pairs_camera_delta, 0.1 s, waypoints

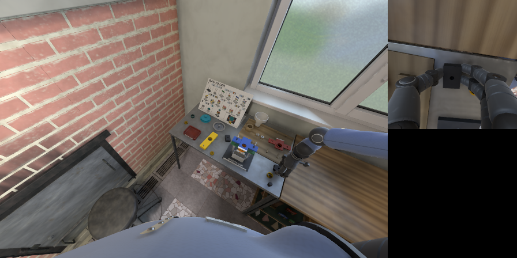R 580 269 894, 1 64 77, -50 67 -55, 34, tips 0 -29 176, 15 27 178, -15 27 178. Base. Head 2 50. Camera 1674, -1 -64 -77

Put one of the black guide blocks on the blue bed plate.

position x=-3 y=-33 z=-39 rotation rx=+0.2 ry=+0.0 rz=+0.0 grip=-15 thumb thumb_x=+0 thumb_y=+22 thumb_z=-8 index index_x=+0 index_y=-18 index_z=-6 middle middle_x=+0 middle_y=-17 middle_z=-5 | base forward=+0 left=+0 turn_left=+0.0 | head pan=+0.3 tilt=+0.0
